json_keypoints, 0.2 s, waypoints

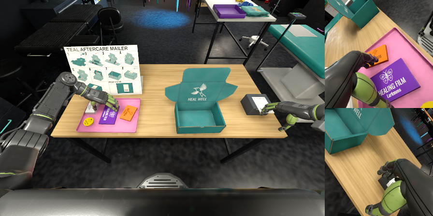R 372 -501 944, 0 0 -100, 91 42 0, 76, tips 15 1 124, 21 92 125, 4 92 126, -12 93 122, -27 93 108. L 492 321 863, 0 0 -100, 3 100 0, 96, tips 15 14 122, 21 -108 123, 4 -108 125, -13 -108 121, -28 -106 101. Base. Head 0 54. Camera 94 -1 1431, 58 0 -81, 0 -100 0
{"right": {"points": [371.9, -500.7, 1063.6, 328.9, -521.2, 943.6, 415.7, -480.9, 943.7], "thumb": [14.6, 1.3, 124.3], "index": [21.3, 91.9, 125.4], "middle": [4.2, 92.1, 125.6], "ring": [-12.3, 93.1, 121.9], "little": [-27.0, 92.5, 108.0]}, "left": {"points": [492.3, 321.4, 982.9, 493.8, 379.2, 862.8, 490.8, 263.2, 863.0], "thumb": [14.8, 14.0, 122.4], "index": [21.2, -107.5, 123.5], "middle": [4.0, -108.1, 124.6], "ring": [-12.8, -108.1, 120.8], "little": [-27.9, -106.0, 101.2]}, "base": [0.0, 0.0, 0.000], "head": [-0.001, 0.948]}

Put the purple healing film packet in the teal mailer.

{"right": {"points": [372.0, -500.8, 1063.5, 329.6, -521.0, 943.3, 415.9, -480.1, 943.8], "thumb": [14.6, 1.4, 124.3], "index": [20.5, 92.7, 126.0], "middle": [4.2, 92.3, 125.6], "ring": [-12.3, 93.2, 121.9], "little": [-27.3, 93.7, 107.9]}, "left": {"points": [496.4, 319.1, 953.3, 497.8, 376.5, 833.0, 495.4, 260.7, 833.5], "thumb": [14.8, 14.3, 122.4], "index": [21.1, -107.0, 123.7], "middle": [4.1, -108.3, 124.5], "ring": [-12.8, -108.3, 120.7], "little": [-28.6, -106.3, 101.3]}, "base": [0.0, 0.4, 0.000], "head": [0.000, 0.948]}
